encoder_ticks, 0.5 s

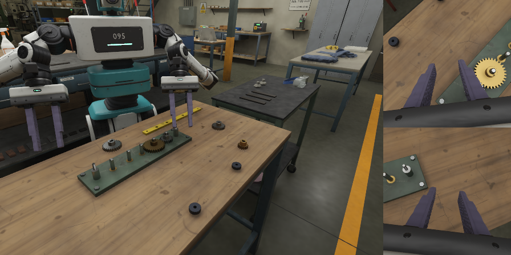R joints 40 59 -35 128 -131 95 56, 486 -303 111, 52 -7 -85, -14 -99 0, 44. L joints 48 27 -44 115 -142 95 36, 535 93 107, 54 -20 -82, -35 -94 1, 44. Torso joints 379. Base. Camera 1112 -204 443, -76 44 -48, 49 87 2
2509,2719,1653,3501,556,3129,2686,44,2590,2356,1544,3362,427,3131,2460,44,379,0,0,2048

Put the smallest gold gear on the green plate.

2509,2719,1653,3501,556,3130,2686,44,2559,2453,1621,3292,417,3089,2462,44,379,0,0,2048
